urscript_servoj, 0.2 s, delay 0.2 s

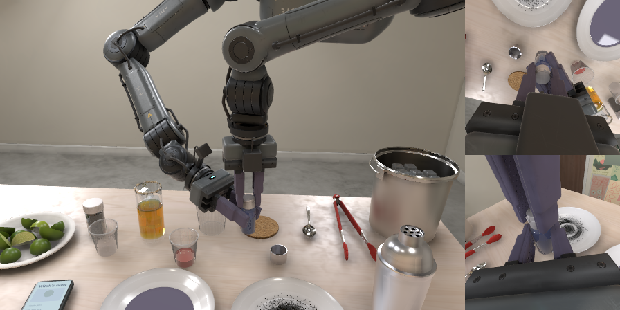R joints 41 48 -93 96 5 20 -136, 418 -36 153, 26 93 -26, 96 -28 0, 29. L joints 87 1 -110 87 -70 -2 -153, 417 -39 191, 0 0 -100, 51 -86 -1, 23. Torso joints 707. Base. Camera 987 182 545, -84 -37 -40, -41 91 0
servoj([0.7078, 0.8343, -1.6293, 1.6697, 0.0907, 0.3573, -2.3807]) # right
rq_move(177) # right
servoj([1.5115, 0.0187, -1.9270, 1.5254, -1.2156, -0.0393, -2.6672]) # left
rq_move(192) # left
set_torso([0.707])
set_base([0.000, 0.000, 0.0000])

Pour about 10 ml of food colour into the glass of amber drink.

servoj([0.6264, 0.8406, -1.6021, 1.7182, 0.2026, 0.2334, -2.3849]) # right
rq_move(255) # right
servoj([1.4770, 0.0270, -1.8853, 1.5119, -1.2532, -0.0748, -1.8685]) # left
rq_move(255) # left
set_torso([0.709])
